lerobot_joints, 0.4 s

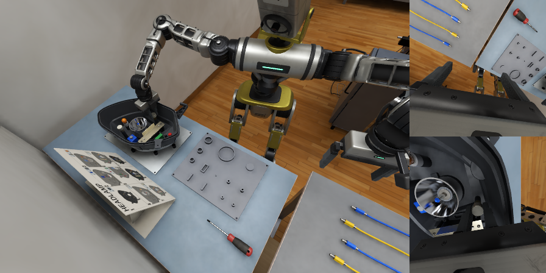R joints 67 110 -89 110 -89 68 109, 242 -529 100, 0 0 -100, -94 33 0, 23. L joints 124 44 -103 87 -66 102 -137, 459 240 366, 0 0 -100, 0 -100 0, 110. Torso joints 397. Base. Camera 763 -15 836, -52 -23 -82, -32 94 -7
{"right_j1.pos": 66.9, "right_j2.pos": 109.8, "right_j3.pos": -88.5, "right_j4.pos": 109.6, "right_j5.pos": -89.2, "right_j6.pos": 68.3, "right_j7.pos": 109.3, "right_grip.pos": 21, "left_j1.pos": 124.1, "left_j2.pos": 44.1, "left_j3.pos": -103.2, "left_j4.pos": 87.0, "left_j5.pos": -66.4, "left_j6.pos": 102.2, "left_j7.pos": -137.4, "left_grip.pos": 100, "t1.pos": 396.7, "forward.pos": 0.0, "left.pos": 0.0, "turn_left.pos": 0.0}

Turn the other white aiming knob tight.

{"right_j1.pos": 65.1, "right_j2.pos": 109.8, "right_j3.pos": -86.8, "right_j4.pos": 109.6, "right_j5.pos": -88.6, "right_j6.pos": 68.5, "right_j7.pos": 160.0, "right_grip.pos": 30, "left_j1.pos": 124.3, "left_j2.pos": 43.9, "left_j3.pos": -103.1, "left_j4.pos": 86.5, "left_j5.pos": -66.2, "left_j6.pos": 102.6, "left_j7.pos": -137.6, "left_grip.pos": 100, "t1.pos": 393.5, "forward.pos": 0.0, "left.pos": 0.0, "turn_left.pos": 0.0}
